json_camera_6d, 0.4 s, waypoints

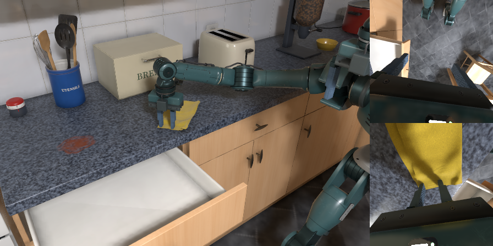R -63 4 1076, 1 85 53, 96 15 -25, 33. L 351 -39 621, 0 84 54, 57 44 -69, 110. Camera 1503, -1 -84 -54
{"right": {"position": [-0.063, 0.004, 1.076], "rotation": [0.290, -0.511, 0.809, 0.957, 0.149, -0.249], "gripper": 0.033}, "left": {"position": [0.351, -0.039, 0.621], "rotation": [0.819, -0.311, 0.482, 0.574, 0.437, -0.693], "gripper": 0.110}}

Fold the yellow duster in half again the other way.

{"right": {"position": [-0.068, 0.005, 1.079], "rotation": [0.291, -0.511, 0.809, 0.957, 0.149, -0.250], "gripper": 0.038}, "left": {"position": [0.350, -0.039, 0.621], "rotation": [0.819, -0.311, 0.482, 0.574, 0.436, -0.693], "gripper": 0.110}}
